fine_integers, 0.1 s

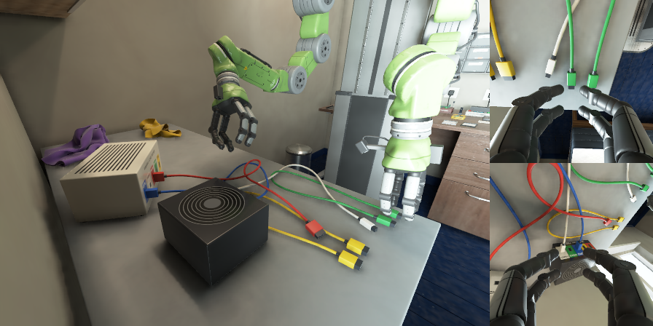R 575 -76 146, 35 51 -78, -31 85 42, 36, tips 18 -26 146, 18 26 147, -18 26 147, -18 -26 147. L 428 263 51, -1 14 -99, -100 -3 0, 23, tips 18 20 147, 18 -19 147, -18 -19 147, -18 19 147. Base. Camera 913 319 325, -62 -66 -41, -72 69 -2
57519,-7626,14557,-2951,25998,6915,3589,1823,-2606,14632,1842,2583,14687,-1842,2607,14668,-1842,-2582,14654,42807,26338,5060,-21853,21162,1576,2311,1803,1972,14660,1842,-1938,14675,-1842,-1945,14651,-1842,1937,14659,0,0,0

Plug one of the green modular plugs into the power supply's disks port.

57550,-7619,14537,-2950,26002,6915,3624,1823,-2607,14637,1842,2571,14691,-1842,2633,14662,-1842,-2578,14648,43003,26403,2814,-21922,21104,1479,2414,1802,2025,14659,1842,-1951,14648,-1842,-1944,14695,-1842,1966,14648,9,-3,0
